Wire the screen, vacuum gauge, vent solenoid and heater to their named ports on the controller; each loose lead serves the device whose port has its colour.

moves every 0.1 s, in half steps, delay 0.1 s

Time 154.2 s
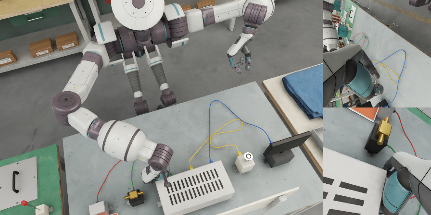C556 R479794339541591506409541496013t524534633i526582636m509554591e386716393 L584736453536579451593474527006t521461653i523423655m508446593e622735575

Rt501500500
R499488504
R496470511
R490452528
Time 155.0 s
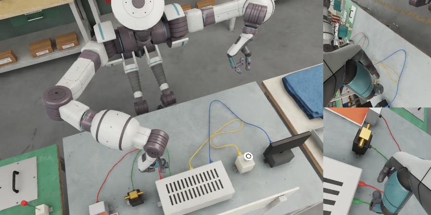C556 R474776353541591505409541496013t524535633i526581635m509554593e377707397 L584736453536579451593474527006t521461653i523423655m508446593e622735575

R469448572
R465448571e449472525
R460448569e446472528
R460454560e454480524
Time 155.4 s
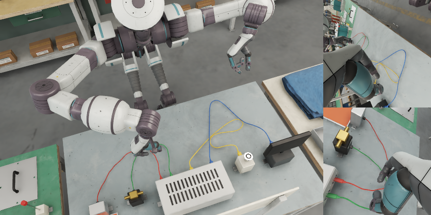C556 R467765368541591505409541496013t524535633i526581635m509554593e365702403 L584736453536579451593475527006t521461653i523423655m508446593e622735575

R466466543e462490519
R479480525e479492512
R491494508
hold
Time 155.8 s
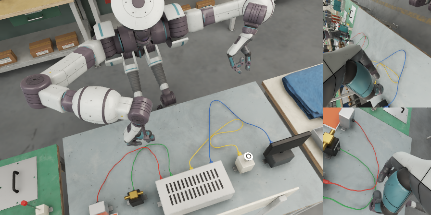C556 R463761373541591506409541496013t524535633i526581635m509554593e360700406 L584736453536579451593474527006t521461653i523423655m508446593e622735575

hold
hold
hold
hold
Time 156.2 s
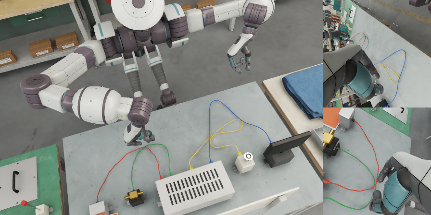C556 R463761373541591506409541496013t524535633i526581635m509554593e360700406 L584736453536579451593474527006t521461653i523423655m508446593e622735575

hold
hold
hold
hold
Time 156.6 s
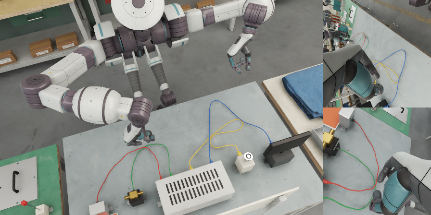C556 R463761373541591506409541496013t524535633i526581635m509554593e360700406 L584736453536579451593474527006t521461653i523423655m508446593e622735575

hold
hold
hold
hold
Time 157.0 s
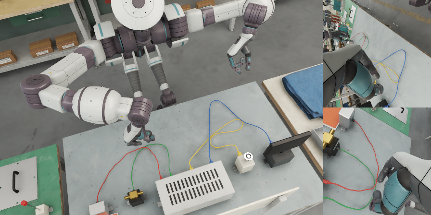C556 R463761373541591506409541496013t524535633i526581635m509554593e360700406 L584736453536579451593474527006t521461653i523423655m508446593e622735575

done
